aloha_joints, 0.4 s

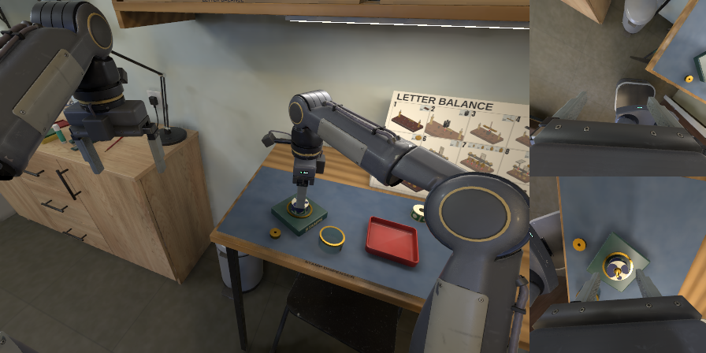R joints -10 37 24 61 -31 95 -49, 530 -107 91, 0 0 -100, 98 -19 0, 64. L joints -14 20 2 50 -22 115 7, 453 248 236, 0 0 -100, 0 -100 0, 110. Torso joints 315. Base. Camera 60 -2 499, 80 -2 -60, -3 -100 0
[-0.248, 0.340, 0.031, 0.871, -0.383, 2.001, 0.129, 1.00, -0.167, 0.640, 0.413, 1.062, -0.548, 1.662, -0.859, 0.58, 0.315, 0.000, 0.000, 0.000]

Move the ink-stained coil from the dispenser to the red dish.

[-0.248, 0.340, 0.031, 0.872, -0.383, 2.001, 0.129, 1.00, -0.142, 0.640, 0.407, 1.145, -0.548, 1.579, -0.843, 0.58, 0.315, 0.000, 0.000, 0.000]
